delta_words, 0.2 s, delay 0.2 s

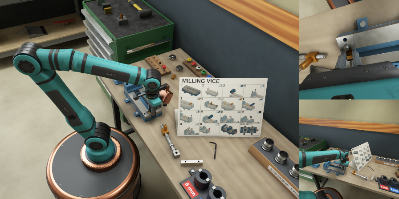R 22 983 913, 1 100 -1, -50 1 87, 19. Camera 1842, 1 70 72, 100 -1 0

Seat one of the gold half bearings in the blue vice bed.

R down 8 tipleft 1 close 19
